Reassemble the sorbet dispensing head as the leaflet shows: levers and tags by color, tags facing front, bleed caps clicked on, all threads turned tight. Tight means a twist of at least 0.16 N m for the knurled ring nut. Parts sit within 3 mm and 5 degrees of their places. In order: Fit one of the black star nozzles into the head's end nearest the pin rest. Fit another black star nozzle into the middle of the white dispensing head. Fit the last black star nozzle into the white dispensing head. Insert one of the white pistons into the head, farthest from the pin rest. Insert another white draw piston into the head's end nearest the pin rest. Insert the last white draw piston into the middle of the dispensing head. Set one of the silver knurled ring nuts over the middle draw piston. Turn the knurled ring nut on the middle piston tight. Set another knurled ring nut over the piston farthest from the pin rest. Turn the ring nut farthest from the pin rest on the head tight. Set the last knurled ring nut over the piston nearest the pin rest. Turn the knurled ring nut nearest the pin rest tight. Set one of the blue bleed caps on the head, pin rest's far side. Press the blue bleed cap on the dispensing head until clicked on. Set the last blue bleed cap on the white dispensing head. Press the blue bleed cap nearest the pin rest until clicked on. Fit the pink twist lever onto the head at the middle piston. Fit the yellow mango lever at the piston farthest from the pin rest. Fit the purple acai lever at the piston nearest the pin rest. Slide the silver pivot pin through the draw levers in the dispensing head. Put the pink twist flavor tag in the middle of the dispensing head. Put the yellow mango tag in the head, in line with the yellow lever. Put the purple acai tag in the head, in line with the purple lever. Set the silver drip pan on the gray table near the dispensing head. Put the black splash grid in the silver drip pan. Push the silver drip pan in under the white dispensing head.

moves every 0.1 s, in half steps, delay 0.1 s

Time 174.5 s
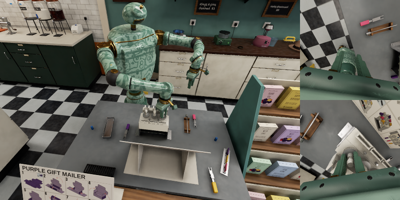C542 R524678405500600499427500432021e454611417 L581663467500600500438500422034e597606538

R499506501501568501500
hold
R499506499500506500500
hold
R499504499
R499498499
R499492499500502500526
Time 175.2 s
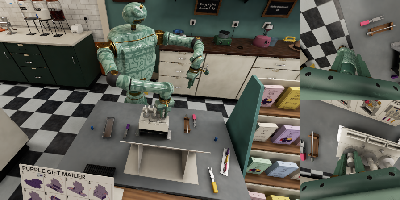C542 R524678406500600500406500465021e454613417 L581663468500600500438500422034e597606538

hold
R499494501
R499498501500500500500
R499500499
R499514499
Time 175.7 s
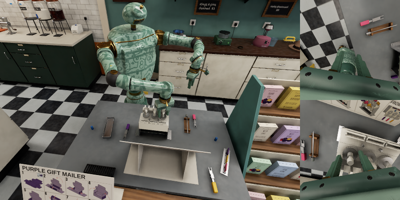C542 R524677406500600500406500465047e454612417 L581662467500600500438500422034e597606538

R497524500
R499518501
hold
hold
R499498501500500500484
